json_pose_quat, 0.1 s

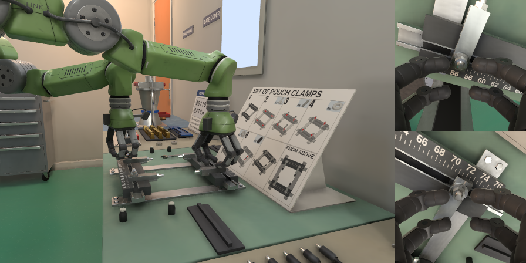R 601 -92 57, 0 0 -100, 52 -86 0, 21, tips 18 -18 130, 18 19 131, -18 19 130, -18 -19 131. L 369 73 55, 0 0 -100, 28 -96 0, 22, tips 19 19 131, 18 -19 131, -18 -18 131, -18 18 131. Base. Camera 323 -712 273, 33 93 -18, 94 -33 1
{"right": {"position": [0.601, -0.092, 0.057], "rotation": [0.001, 0.964, 0.267, 0.000], "gripper": 0.021, "thumb": [0.018, -0.018, 0.130], "index": [0.018, 0.019, 0.131], "middle": [-0.018, 0.019, 0.130], "ring": [-0.018, -0.019, 0.131]}, "left": {"position": [0.369, 0.073, 0.055], "rotation": [0.001, -0.990, -0.142, -0.001], "gripper": 0.022, "thumb": [0.019, 0.019, 0.131], "index": [0.018, -0.019, 0.131], "middle": [-0.018, -0.018, 0.131], "ring": [-0.018, 0.018, 0.131]}, "base": [0.000, 0.000, 0.000]}

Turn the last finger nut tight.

{"right": {"position": [0.607, -0.097, 0.057], "rotation": [0.001, 0.873, 0.488, 0.000], "middle": [-0.018, 0.018, 0.130], "ring": [-0.018, -0.018, 0.131]}, "left": {"position": [0.373, 0.066, 0.055], "rotation": [-0.001, -0.927, -0.374, 0.000], "gripper": 0.023, "thumb": [0.019, 0.020, 0.131], "index": [0.018, -0.020, 0.131], "middle": [-0.018, -0.019, 0.131], "ring": [-0.018, 0.019, 0.131]}}
